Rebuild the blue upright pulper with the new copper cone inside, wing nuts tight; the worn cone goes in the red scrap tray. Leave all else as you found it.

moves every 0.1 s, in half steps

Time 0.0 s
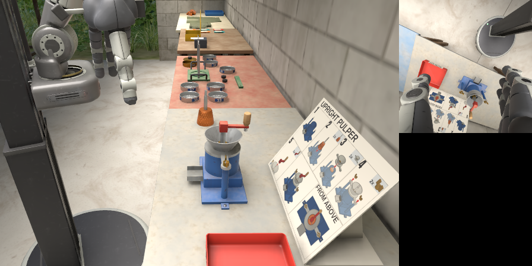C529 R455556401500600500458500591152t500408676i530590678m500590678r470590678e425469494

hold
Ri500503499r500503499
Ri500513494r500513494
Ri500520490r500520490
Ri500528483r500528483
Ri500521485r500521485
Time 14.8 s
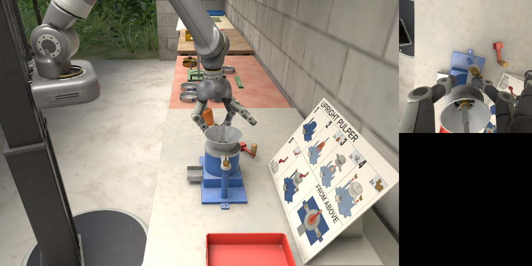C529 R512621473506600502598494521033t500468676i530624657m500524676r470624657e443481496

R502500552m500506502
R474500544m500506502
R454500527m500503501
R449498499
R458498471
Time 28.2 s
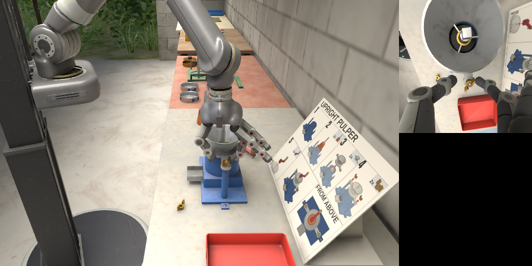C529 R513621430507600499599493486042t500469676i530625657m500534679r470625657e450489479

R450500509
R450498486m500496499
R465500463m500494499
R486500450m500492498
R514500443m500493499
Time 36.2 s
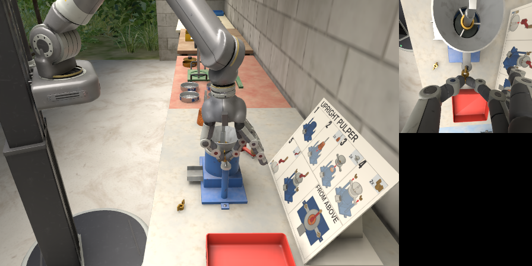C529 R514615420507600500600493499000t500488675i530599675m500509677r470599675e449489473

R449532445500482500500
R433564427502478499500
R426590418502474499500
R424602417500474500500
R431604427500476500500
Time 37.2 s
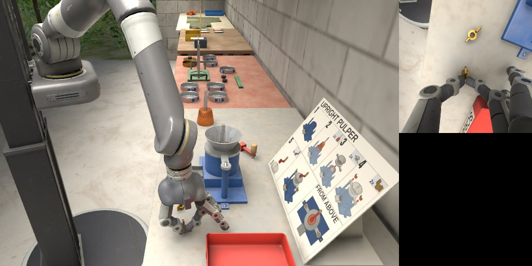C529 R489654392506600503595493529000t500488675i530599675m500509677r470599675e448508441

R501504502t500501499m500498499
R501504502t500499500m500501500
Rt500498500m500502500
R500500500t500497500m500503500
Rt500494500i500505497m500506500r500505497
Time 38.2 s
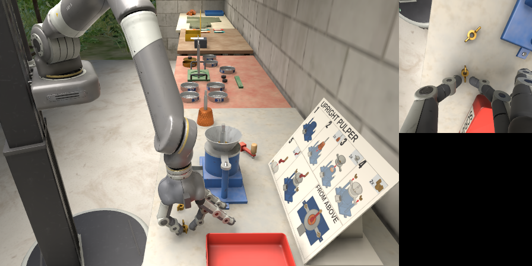C529 R489652392506600502595493529016t500479676i530617664m500519678r470617664e448507441

R501436504t500484500m500516500
R506412513500502500500t500477500i500505496m500523500r500505496
R513398529501504502500t500473500i500503497m500526500r500505496
R523396554501506504500t500472500i500505496m500527500r500505496
R536394577499510503500t500471500i500505496m500527500r500503497
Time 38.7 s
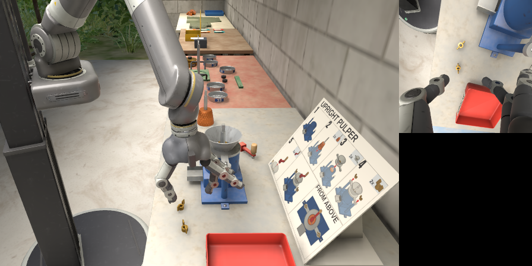C529 R493626401506600502597494525083t500447677i530620661m500553679r470623658e443492454

R542398594499512504500t500472499m500528499
R546402601501512504500m500520499
R549418602501512504500t500486499
R547446605501512504500t500491500
R547472605501512504500
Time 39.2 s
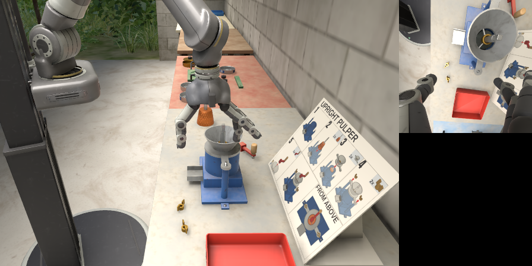C529 R506605429504600501599496514132t500421676i530624657m500577678r470625657e439479476

R547490603499512504500t500498500
R544498595499512504500t500501500
R536500583501510502500
R527500561500508500500
R515500533
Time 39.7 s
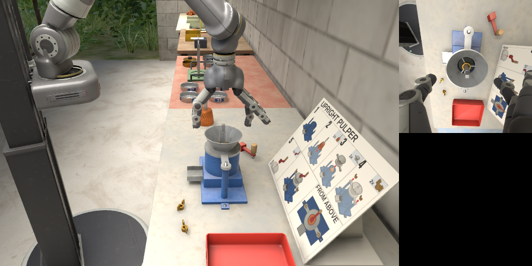C529 R515604451502600499600498504132t500421676i530625657m500577678r470625657e442480488

R507500515
R504500505503500501500
hold
hold
hold
hold
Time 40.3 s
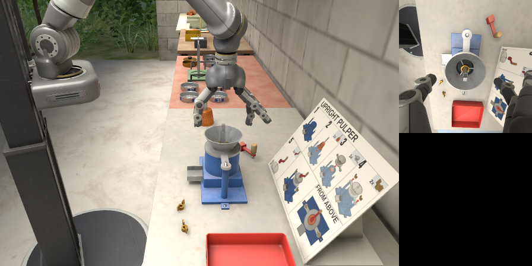C529 R516604452501600500600499504132t500421676i530625657m500577678r470625657e442480489

R501510502
R501522502499502498500t500504500m500496500
R500538500m500495500
R500550500t500504500m500495500
R503544501m500495500
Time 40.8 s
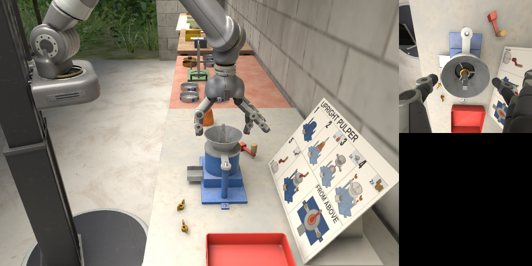C529 R516614452502600500600498503123t500425676i530625657m500572678r470625657e446483488

R500528500t500502499m500494500
R500510500t500502499m500494500
Rt500503500m500494500
R500500500t500504500m500494500
Rt500500501m500498500
Rt500503501i500498502m500494501r500498502
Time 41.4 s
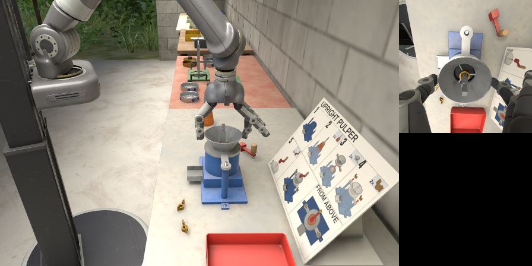C529 R516616452502600500600498503115t500427676i530624657m500565678r470625657e447485488

Rt500506501i500494505m500489501r500493506
R500498500t500509501i500493506m500486501r500493506
R499488498i500492506r500492506
R499474498t500510501i500492506m500486501r500492506
R500444500i500492506r500492506
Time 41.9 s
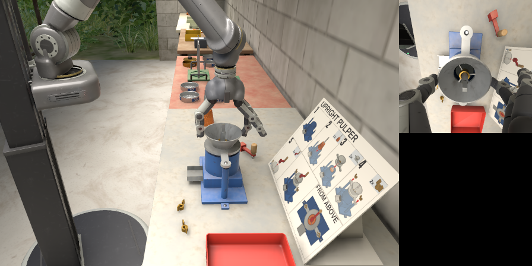C529 R516614452502600500600498503112t500428676i530615665m500564678r470615665e446483488

R501416502i500492505r500492505
R499402503i500492505m500486500r500492505e459466517
R497404505i500492505r500492505
R493426517500502500500i500492505r500492505
R485454532500504500500i500493504r500492504
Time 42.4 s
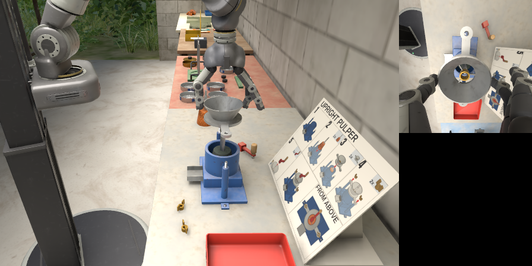C529 R515590454503600500600497502112t500429676i530602673m500564678r470602673e435475491

R474482556501508502500
R466504580501512502500
R460530592500512500500r500496501
R455552598500512500500
R453572598501514502500
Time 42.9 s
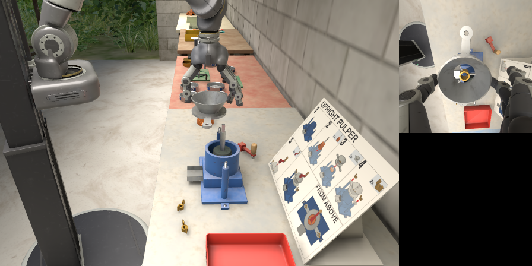C529 R504597478503600500600497491111t500429676i530599675m500564678r470594676e426470499

R456588600501514502500
R456598600500512500500
R456600595500512500500
R462600581502510499500
R470600566502508499500
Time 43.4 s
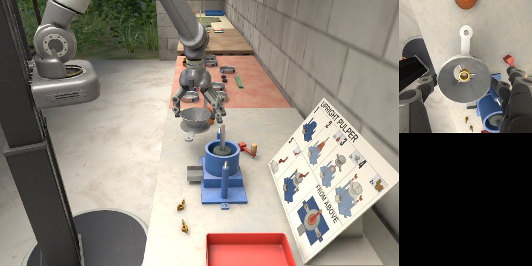C529 R493625503502600499598498479111t500429676i530599675m500563678r470594676e433475511

R483596539500506500500
R491590518
R497574505
R500554500
R500530500
